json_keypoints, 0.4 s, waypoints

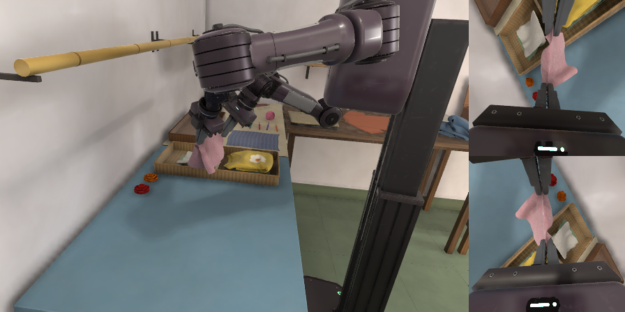R 448 -39 198, 51 6 -86, 80 -38 45, 2. L 496 61 199, 35 -31 -88, -81 38 -45, 2. Base. Camera 135 897 547, 25 -88 -40, -95 -30 6
{"right": {"points": [386.7, -47.2, 301.1, 439.3, -35.2, 193.3, 457.1, -43.7, 203.3]}, "left": {"points": [453.5, 97.7, 304.8, 486.7, 64.7, 193.8, 504.3, 56.4, 203.6]}, "base": [0.0, 0.0, 0.000]}

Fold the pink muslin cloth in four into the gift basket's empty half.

{"right": {"points": [407.4, -80.3, 299.6, 469.2, -67.1, 197.1, 485.1, -72.6, 207.9]}, "left": {"points": [456.5, 71.9, 303.4, 503.8, 38.2, 197.9, 520.1, 32.6, 209.0]}, "base": [-0.1, 0.0, 0.000]}
